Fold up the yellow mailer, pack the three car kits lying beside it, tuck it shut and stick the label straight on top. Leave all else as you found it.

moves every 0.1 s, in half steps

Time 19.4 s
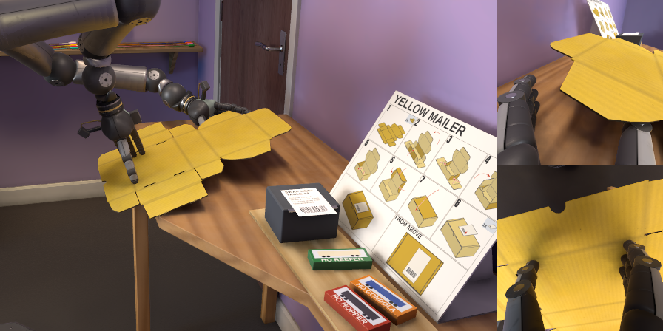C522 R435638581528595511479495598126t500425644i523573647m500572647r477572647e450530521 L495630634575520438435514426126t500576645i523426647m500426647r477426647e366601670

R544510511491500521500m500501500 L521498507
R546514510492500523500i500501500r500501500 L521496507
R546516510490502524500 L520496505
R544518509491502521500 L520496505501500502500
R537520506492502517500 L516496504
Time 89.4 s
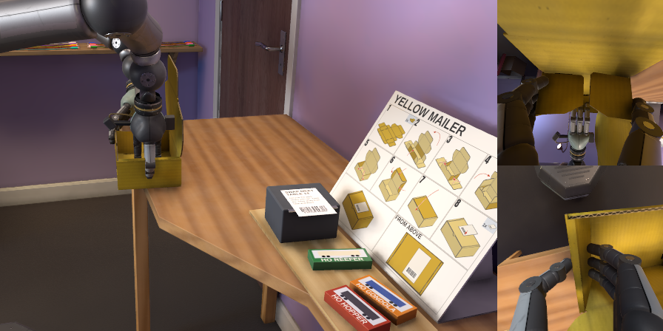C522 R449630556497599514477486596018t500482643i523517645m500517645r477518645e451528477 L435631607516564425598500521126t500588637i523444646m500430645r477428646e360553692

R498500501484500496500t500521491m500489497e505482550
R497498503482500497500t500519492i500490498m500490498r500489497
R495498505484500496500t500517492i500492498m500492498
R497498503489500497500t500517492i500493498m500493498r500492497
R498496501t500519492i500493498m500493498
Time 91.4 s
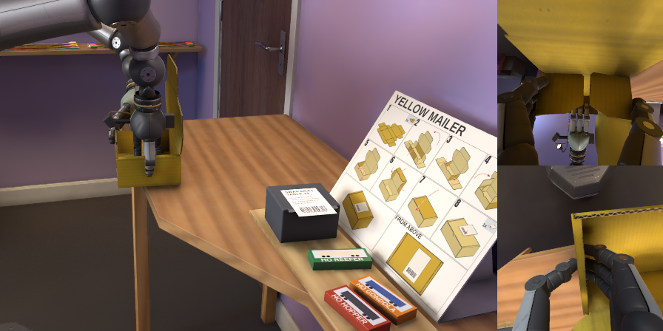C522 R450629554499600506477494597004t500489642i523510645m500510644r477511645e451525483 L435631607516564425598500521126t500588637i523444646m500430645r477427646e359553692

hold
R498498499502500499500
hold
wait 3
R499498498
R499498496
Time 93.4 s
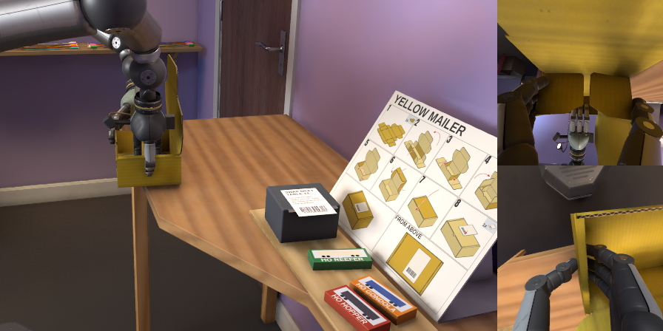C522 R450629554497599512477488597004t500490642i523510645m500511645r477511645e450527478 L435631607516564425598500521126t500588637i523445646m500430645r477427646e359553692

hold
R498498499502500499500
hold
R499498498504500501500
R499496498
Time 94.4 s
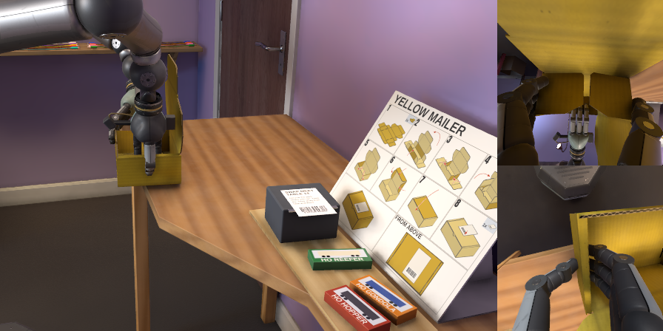C522 R450628554496599517477483596004t500490642i523511645m500511645r477511645e450528473 L435631607516564425598500521126t500588637i523445646m500430645r477427646e359553692

hold
hold
R498500501498500499500t500513495i500490496m500490496r500490496
R498502501493500498500t500510496i500491496m500492496r500491496
R498504501486500495500t500508497i500492497m500493497r500492497
R497506503482500495500t500507497i500493497m500494497r500493497
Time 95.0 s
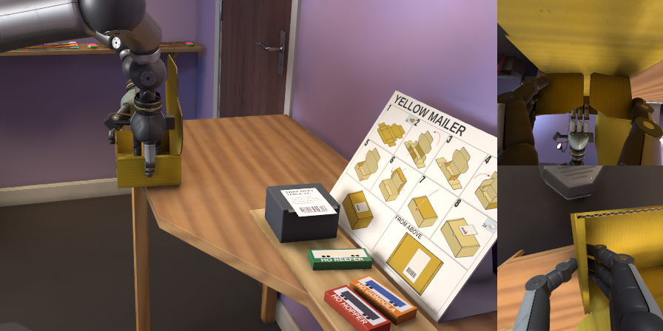C522 R450629554498599511476489597004t500489643i523511645m500511645r477511645e451527478 L435631607516564425598500521126t500588637i523445646m500430645r477428646e360553692

R497506503482500497500t500507498i500494498m500495498r500494498e508486558
R498508501484500496500t500507498i500495498r500495498
R498508499489500497500
R498508499
R498510499498500501500
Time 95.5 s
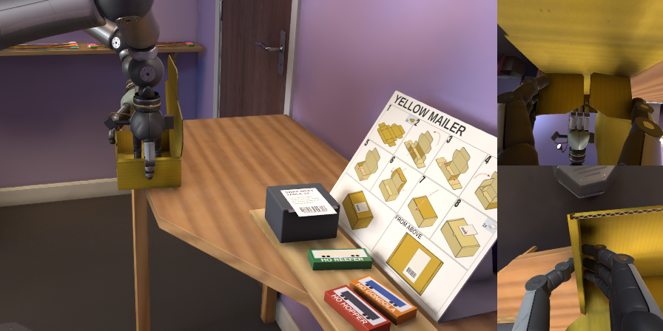C522 R450631554501600499476501597005t500488643i523510645m500510645r477510645e452524489 L435631607516564425598500521126t500588637i523445646m500430645r477428646e360553692

R497512497498500501500m500496499
R497516497r500496499
R497516497498500501500i500496499
R497514497
R497512497498500501500
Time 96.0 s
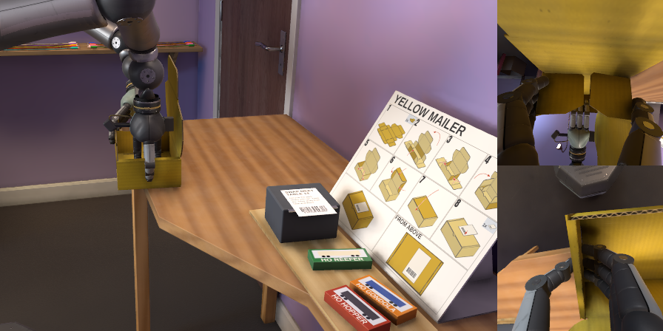C522 R450632554501600497476503597005t500488644i523510645m500510645r477510645e452525491 L435631607516564425598500521126t500588637i523445646m500430645r477428646e360553692

hold
hold
hold
Rt500505499i500497500m500498500r500497500
Rt500503499i500498500r500498500
R499506496t500502500i500499500m500499500r500499500
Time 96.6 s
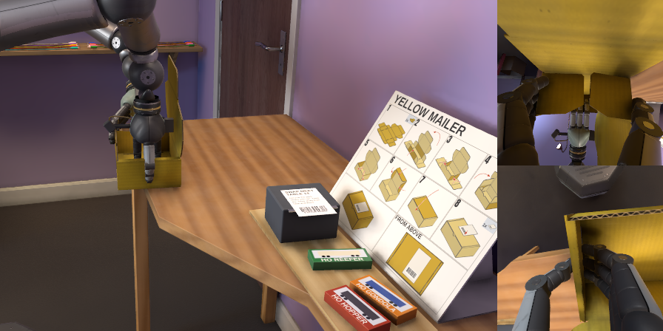C522 R450633554501600497476503597006t500487644i523510645m500511645r477511646e452526491 L435631607516564425598500521126t500588637i523445646m500430645r477428646e360553692

hold
R498504494498500499500t500502500m500499500r500499500
R498506494
R499506496496500499500t500501500i500499500r500499500
R499506496m500499500
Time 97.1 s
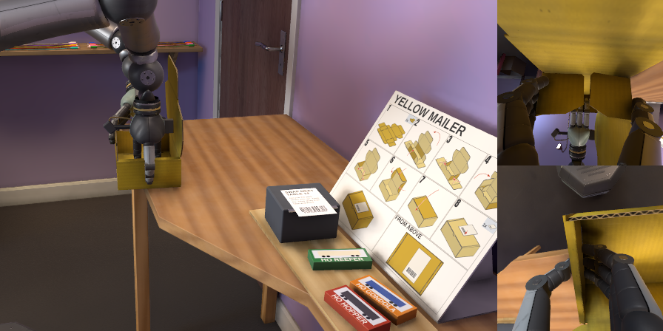C522 R450633554502600495476506597007t500487645i523511646m500511646r477511646e452526493 L435631607516564425598500521126t500588638i523445646m500430645r477428646e359553692

R499506496496500499500
R499506496496500499500t500501499
R497506497496500499500
R497506497496500499500
Rt500502500
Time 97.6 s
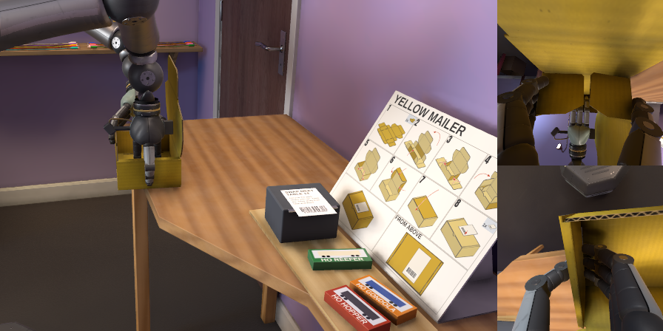C522 R450634554503600491476509597007t500486644i523511646m500511646r477511646e453526497 L435631607516564425598500521126t500588638i523445646m500430645r477428646e359553692

R499504496498500501500
hold
Rt500502499
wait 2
Rt500501500i500499500m500499500r500499500
R497500497504500501500t500500501i500499500m500499500r500499500
R498500499507500502500t500499500i500501500m500501500r500501500
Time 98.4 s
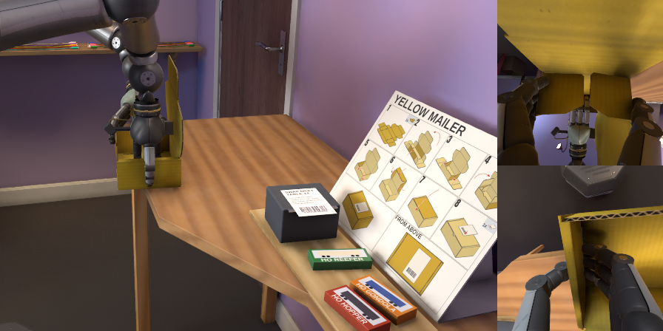C522 R450635554502600491476509597008t500486645i523511646m500512646r477512646e453526496 L435631607516564425598500521126t500588638i523445646m500430645r477428646e359553692

R498500501509500502500t500499500
R499500502509500502500t500499500i500502500m500502500r500502500
R499498502509500502500t500499500i500502500m500502500r500502500
R497498503509500502500t500496500i500505500m500504500r500505500
Rt500496499i500504500r500503500
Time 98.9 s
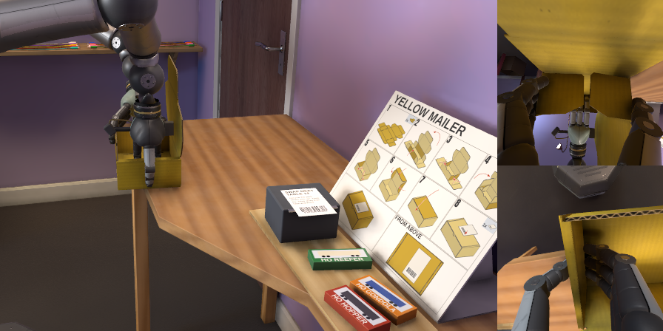C522 R449635555500600498476502597013t500483645i523514646m500514646r477514646e453527491 L435631607516564425598500521126t500588638i523445646m500430645r477428646e359553692

Ri500502500r500502500
Rm500501500
hold
Rt500501500
R499498498501500498500
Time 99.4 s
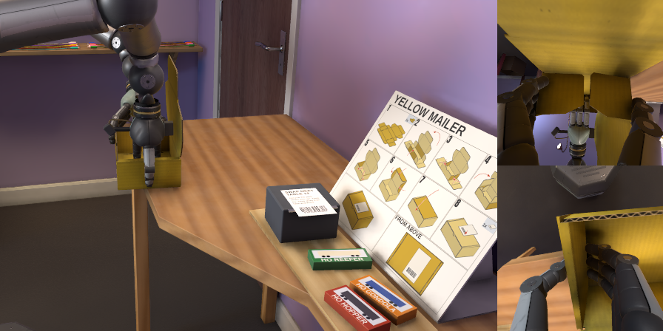C522 R449635556500600500476500597019t500480644i523517646m500517646r477517646e453528490 L435631607516564425598500521126t500588638i523445646m500430645r477428646e359553692

R499492498504500491500
R499484498505500482500
R499476498507500471500t500501500e494476502
R499472498509500464500e492472508
R498472501508500461500
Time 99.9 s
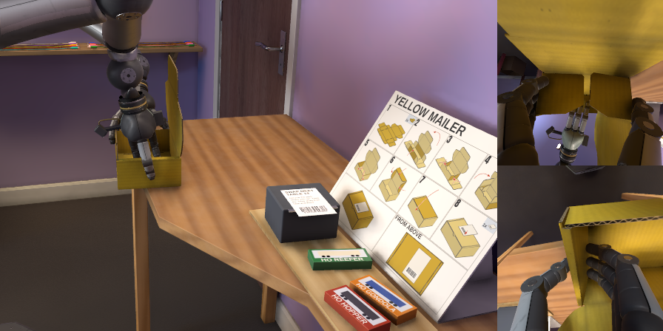C522 R450629556524597506476500597019t500480645i523517646m500517646r477517646e451523490 L435631607516564425598500521126t500588638i523445646m500430645r477428646e359553692

R500474500509500458500
R500478500509500458500t500501500i500499499
R502482499510500460500t500502500e492482571
R500484500510500460500e482468600
R498484501508500461500e466460634 Le506494498
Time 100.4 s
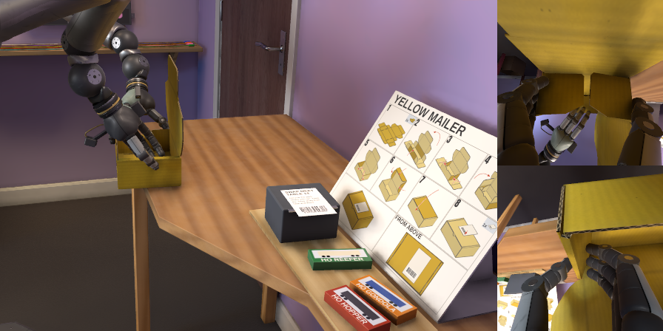C522 R451624556558580515476500597019t500481645i523517646m500517646r477517646e449516507 L435631607516564425598500521126t500588638i523445646m500430645r477428646e359553692

R499486502508500469500i500498500e455466632
R501490502506500478500e453476610
R499494498503500487500t500502499
hold
hold
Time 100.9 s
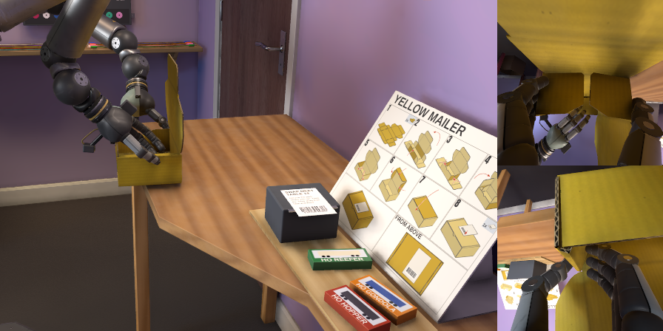C522 R452622556569570517476500597019t500480645i523517646m500517646r477517646e440511531 L435631607516564425598500522126t500588637i523445646m500430645r477428646e360552692

Rt500503499
hold
hold
Ri500489498m500493500r500485494
hold
Rr500486494
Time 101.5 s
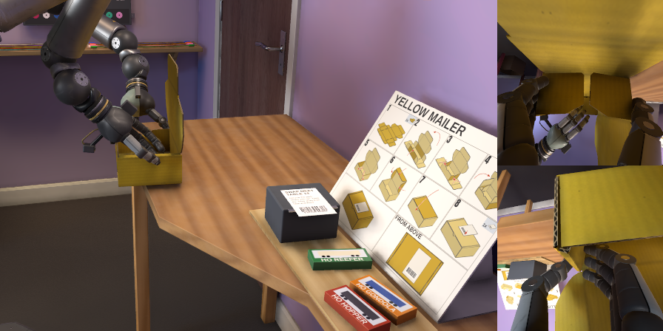C522 R452622556569570517476500597015t500481645i523513646m500513646r477507643e440511531 L435631607516564425598500521126t500588637i523445646m500430645r477428646e360552692

Ri500494498r500491496
Rt500504498i500496499
hold
hold
hold
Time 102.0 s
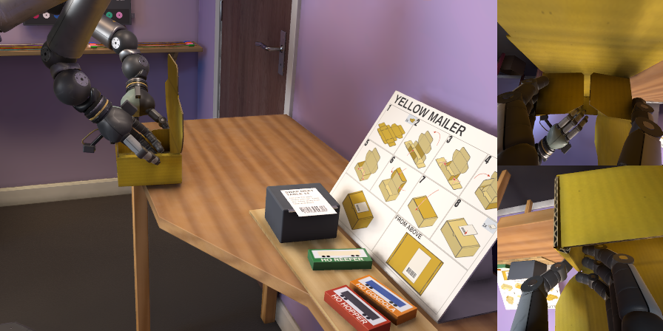C522 R452622556569571517476500597012t500481644i523512646m500510646r477498639e440511531 L435631607516564425598500521126t500588637i523445646m500430645r477428646e360552692

hold
R499500498e496496501
R499502498e492490508
R498504499e489488513
R498504499e492494510
R498504499e497500505
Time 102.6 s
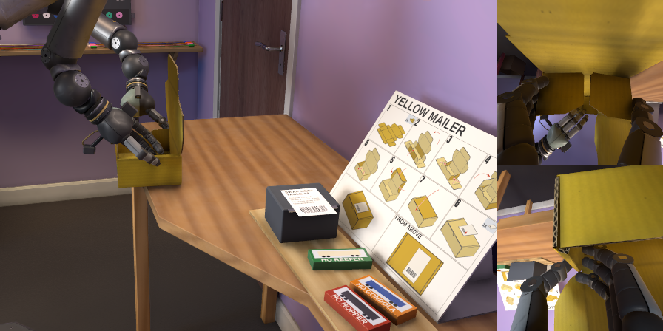C522 R452623556569571517476500597012t500481644i523511646m500510646r477498639e438509534 L435631607516564425598500521126t500588637i523445646m500430645r477428646e360552692

R498506499e501504504
hold
R498502499
hold
hold
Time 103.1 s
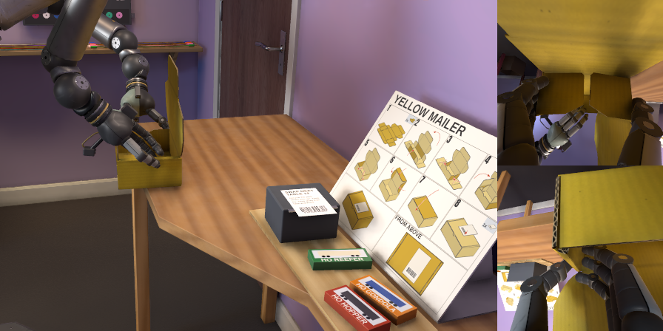C522 R452624556569571517476500597012t500480644i523511646m500510646r477498639e437509535 L435631607516564425598500521126t500588637i523445646m500430645r477428646e360552692

hold
Rt500503501i500485493
Rt500505501
R499500498t500507501
Rt500509499
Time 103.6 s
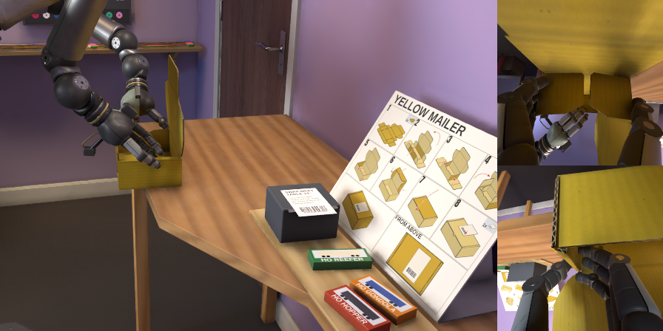C522 R452624556569570517476500597013t500480646i523505644m500510646r477498639e437510535 L435631607516564425598500521126t500588637i523445646m500430645r477428646e360552692

Rt500511497
Rt500511496
hold
hold
hold
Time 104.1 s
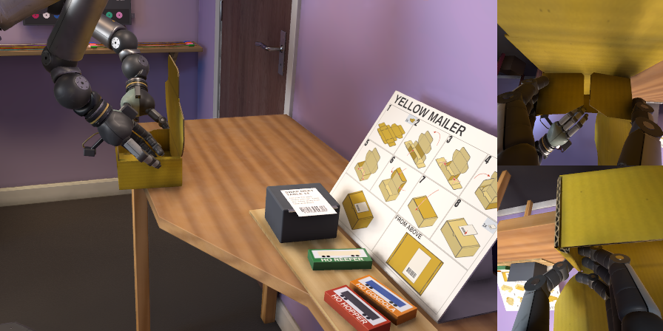C522 R452624556569570517476500597010t500483646i523504643m500510646r477498639e437510535 L435631607516564425598500522126t500588637i523445646m500430645r477428646e360552692

R498500501
R498504501
R498506499
R498508499
R498512499
R498514499t500499499
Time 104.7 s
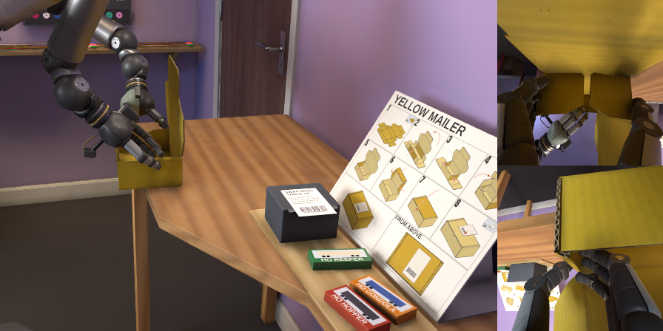C522 R452625556569570517476500597010t500483646i523504643m500510646r477498638e438511535 L435631607517564425598500522126t500588637i523445646m500430645r477428646e360552692

R497514497t500498498
R497514497t500499497r500500502
Rt500502496
Rt500505497
Rt500509498r500505505
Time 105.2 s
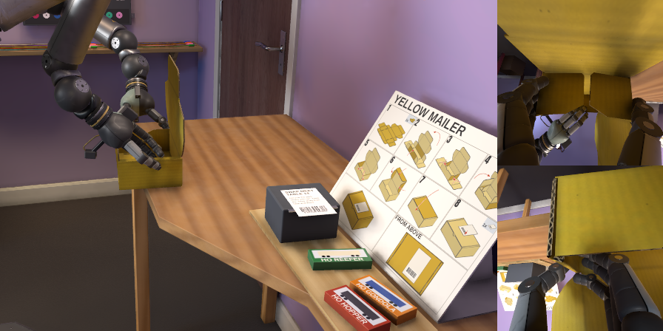C522 R452625557570570518476500597014t500478644i523501641m500510646r477494637e438512536 L435631607517564425598500522126t500588637i523445646m500430645r477428646e360552692

R497512490
hold
Rt500504501r500504503
R496516493t500506501r500506504
R496518493t500509501r500508505
R496520493t500511500
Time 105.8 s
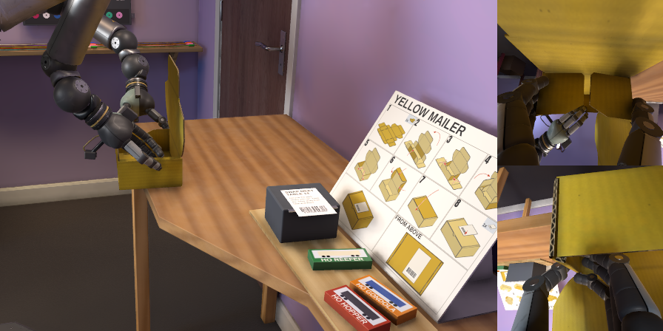C522 R452625557570569517476500597012t500480647i523502642m500510646r477496637e438512537 L435631607517564425598500522126t500588637i523445646m500431645r477428646e360552692

R496522493t500513498r500509506
R496524493t500513495
hold
R496526495
hold
hold
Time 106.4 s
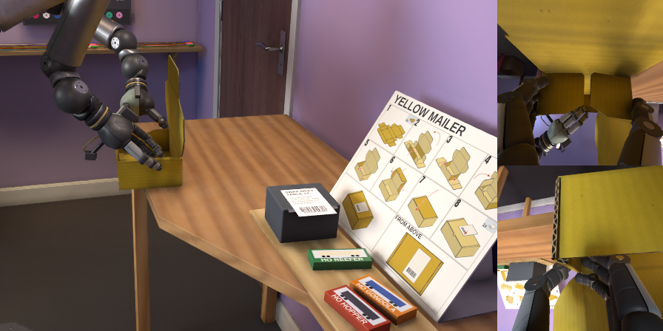C522 R452625556571569517476500597011t500482647i523504642m500510646r477497637e438513537 L435631607517564425598500522126t500589637i523445646m500431645r477428646e360552692

hold
R495526495
R495528495
R496530495
Rt500500498r500500503
R494532493t500501496r500498502
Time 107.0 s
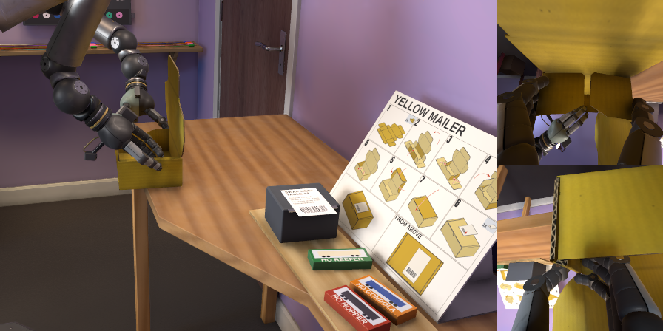C522 R452626557571568517476501597012t500481646i523503642m500510646r477497636e438513538 L435631607517564425598500522126t500589637i523445646m500431645r477428646e360552692

Rt500502495r500497501
R495532489t500506495r500497502
Rt500510495r500498502
Rt500514496
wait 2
R492528488
R492524488t500507502r500503504
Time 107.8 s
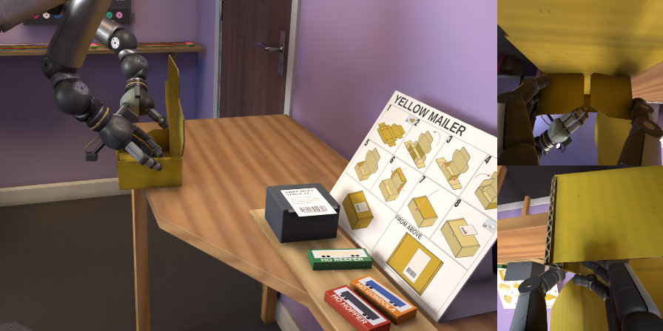C522 R453626557571568518475501597014t500479644i523501641m500510646r477494634e438513538 L435631607517564425598500522126t500589637i523445646m500431645r477428646e360552692

R492520488t500510502
R493516489t500510503r500502504
R493512489t500514500r500500503
R494508491t500515497r500499503
R496504493t500515493r500497502
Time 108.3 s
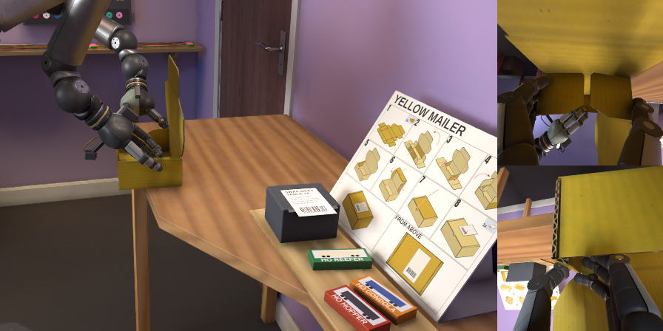C522 R452626556570569517476501597011t500482649i523504643m500510646r477496636e438512536 L435631607516564425598500522126t500589637i523445646m500431645r477428646e360552692

R496500495
R495494497t500498496r500504504
R496490499t500492496r500510506
Rt500492496r500514508
R497496497t500494495r500514507
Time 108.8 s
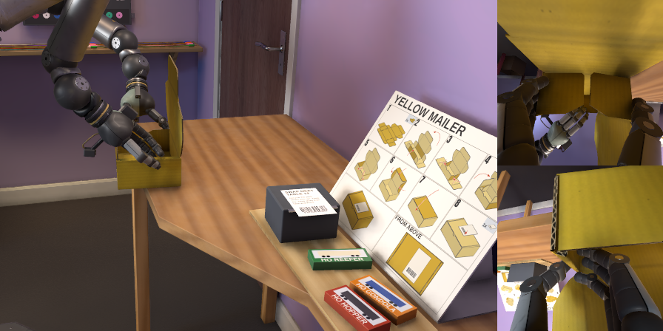C522 R452624556569570517476500597015t500478644i523502642m500510646r477499640e438510534 L435631607516564425598500521126t500588637i523445646m500431645r477428646e360552692

Rt500500496r500509503
Rt500505500r500497498
Rt500506503r500492496
Rt500508505r500492496
Rt500508504
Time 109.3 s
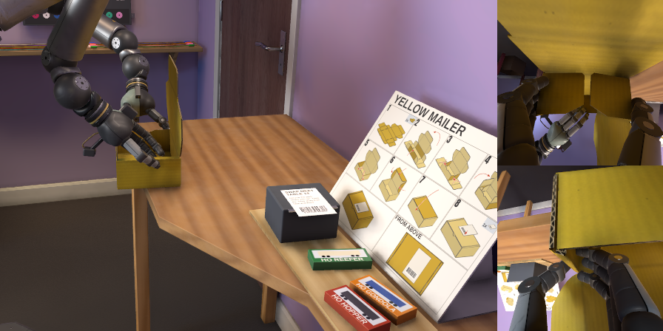C522 R452624556569570517476500597014t500479645i523502642m500510646r477500641e438510534 L435631607516564425598500521126t500588638i523445646m500431645r477429646e360552692

Rt500509503
Rt500512500 L499498498500500500500
R499498498t500512497 L499498496
R502498499t500512494
R500500500
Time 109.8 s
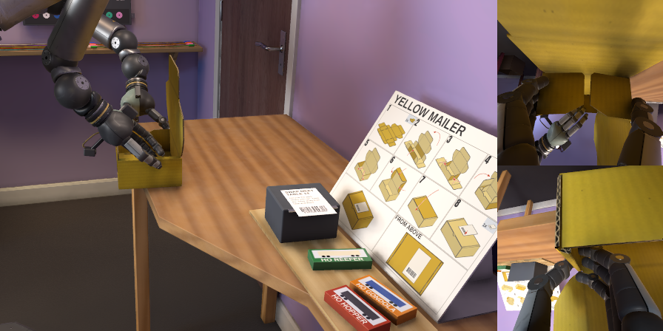C522 R452624556569570517476500597009t500483648i523505644m500510646r477498639e438510534 L435631607517564425598500522126t500588638i523445646m500431645r477429646e359552692

hold
hold
hold
R498502499
R498504499
R498506501
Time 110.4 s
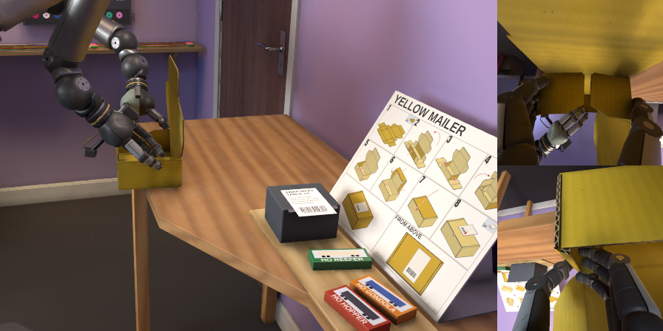C522 R452625556569571517476500597010t500483647i523504643m500510646r477498639e438510534 L435631607517564425598500522126t500588638i523445646m500431645r477429646e359552692

R498506501
R498508499
R498512499t500499498
R498514499t500499497r500499500
R498514499t500500495
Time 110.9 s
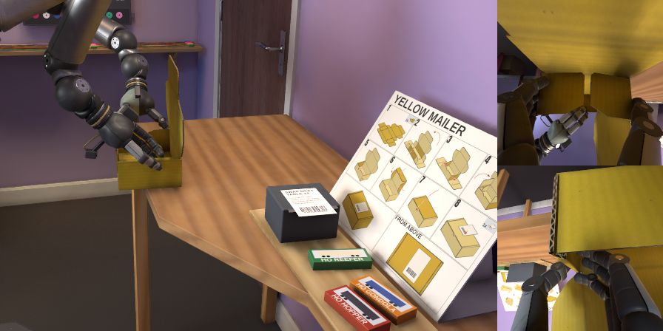C522 R453625556569570517476500597013t500479645i523502642m500510646r477496637e439512535 L435631607517564425598500522126t500588638i523445646m500431645r477429646e359552692

Rt500503495r500502502
Rt500506496r500505504
Rt500510498r500507506
Rt500514499r500509506
hold
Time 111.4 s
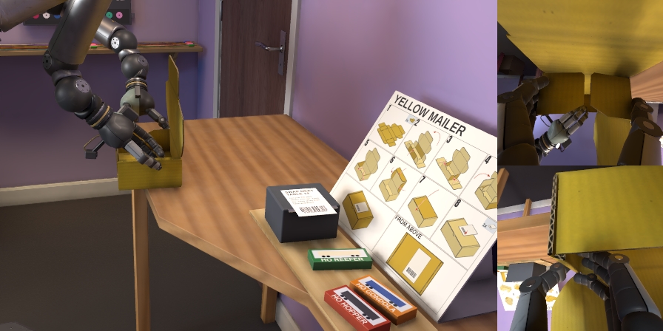C522 R453625556570570517476500597012t500480644i523502642m500510646r477496637e438512535 L435631607517564425598500522126t500588638i523445646m500431645r477429646e360552692

R496512495t500503501r500502502
R497514497t500503501r500503503
R497516497t500504500r500504504
R496518495t500507499
R496520495t500510497r500506505
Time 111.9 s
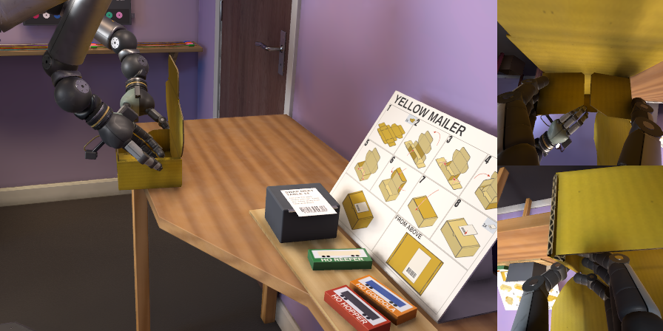C522 R453625556570569517476500597013t500479646i523502642m500510646r477495637e438512536 L435631607517564425598500522126t500588638i523445646m500431645r477429646e360552692

R496522495t500512495r500507505
R496524495t500514494r500508506
hold
Rt500502499r500502502
Rt500503498r500503504
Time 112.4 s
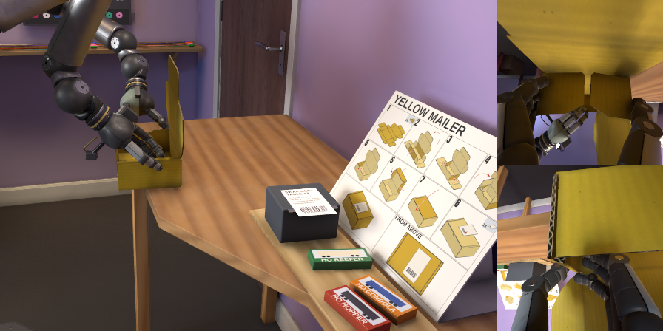C522 R453626557571569517476501597013t500479646i523502641m500510646r477495636e438513536 L435631607517564425598500522126t500588638i523445646m500431645r477429646e360552692

Rt500506498
Rt500509497r500503504
Rt500513497r500504505 Lt500495503m500506501
Rt500516496r500505505 Lt500498501m500502500r500501500
R494518493t500518495 L501498498t500501500m500499500r500499500
R494514493 Li500499500
R495510495 L504496499i500498500m500499500r500498500
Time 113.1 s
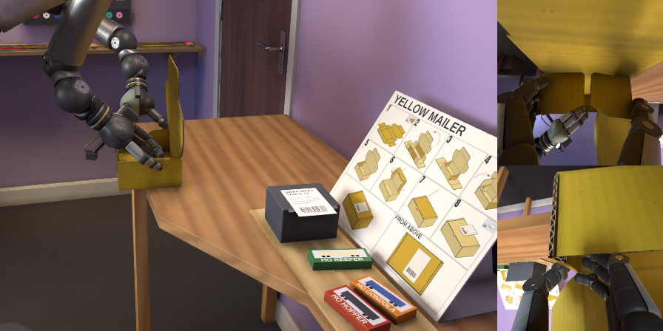C522 R453625556570569517476501597011t500481646i523503642m500510646r477497637e438512536 L435631607517564425598500522126t500590637i523444646m500429645r477427646e360552692

R495506495 Lt500500499i500498500m500499500
R495500497 L503496497t500502498i500496500m500497500r500497500
R495496497t500501498r500501502 L501496498t500502498i500490500m500497501r500494498
R495494497t500501497r500501503 L499494498t500501499i500484500m500491499r500491496
R495494497t500501496 Lt500501498i500478496m500490496r500489493
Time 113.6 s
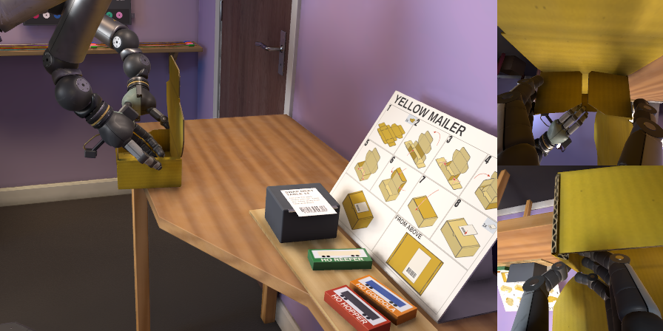C522 R452625556569570517476500597012t500480646i523503643m500510646r477496638e438511534 L436630607516564425598500521126t500591636i523433647m500423644r477420644e360552692

Rt500504495r500502503 Lt500503497i500480492m500490494r500490492
Rt500506496r500503503 L499500498t500506494i500483490m500490492r500491492
R499500498t500508498r500505503 Lt500509493i500487491m500490493r500490493
Lt500506495r500491494
Lt500502498r500497498
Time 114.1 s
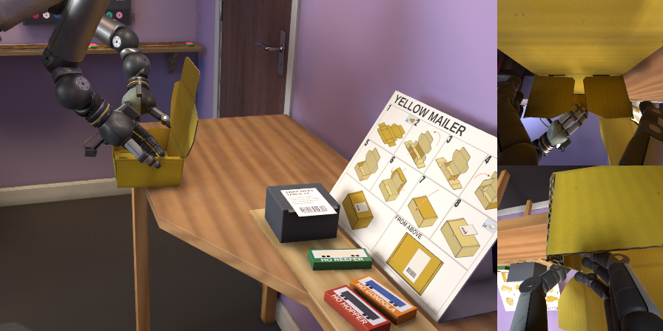C522 R452624556569570517476500597012t500481644i523503643m500510646r477497640e439510533 L436630607516564425598500521126t500598630i523409636m500409635r477405633e360552692

Lt500499501r500501501
Lt500498502i500499499m500499499r500502501
Lt500498502
Lt500498502
L497500497
R497502497 Lt500499501
L497498497
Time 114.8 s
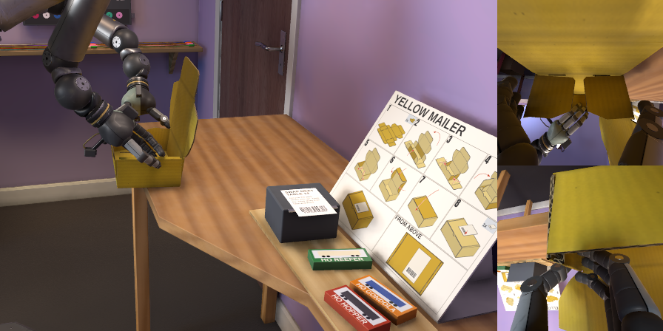C522 R452624556569570517476500597011t500481644i523503643m500510646r477497640e438511534 L436630607516564425598500521126t500595632i523407634m500407634r477407634e360552692

Rt500501501r500500499
Rt500502502
Rt500503502r500501498
Rt500505501
Rt500507500r500501500
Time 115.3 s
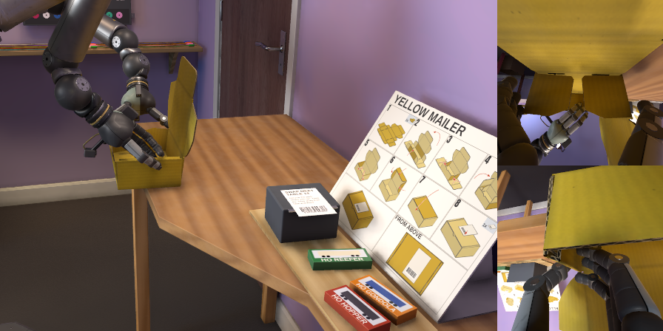C522 R452625556569570517476500597012t500481647i523503643m500510646r477498638e439511534 L436630607516564425598500521126t500595632i523407634m500407634r477406634e360552692

R498502499t500508498
R498504499t500509496r500500501
R498506499
R499508498t500500498
R499510498t500499497r500500502
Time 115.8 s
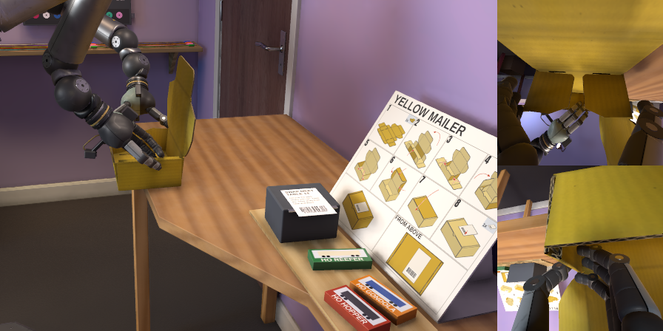C522 R452625556569570517476500597012t500481646i523503643m500510646r477497637e439512535 L436630607516564425598500521126t500595632i523407634m500407634r477406634e360552692

R499512496t500500497r500500503
R498512494t500503497r500500503
R498512494t500506497r500502503
Rt500510498r500505505
Rt500513498r500508506
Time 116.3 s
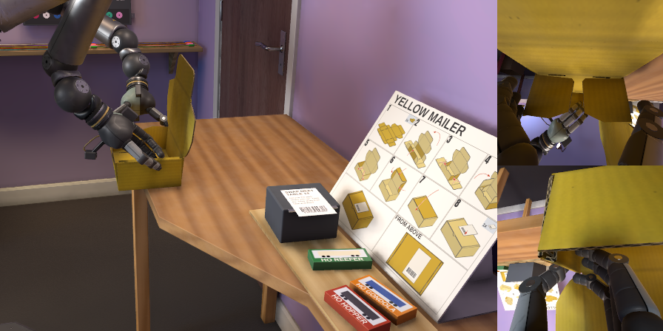C522 R452625556570569517476500597014t500479644i523501642m500510646r477494637e439512535 L436630607516564425598500521126t500595632i523407634m500407634r477406634e360552692

hold
hold
Rt500501500r500502502
R499514496t500502500
R499516496t500503499r500503503
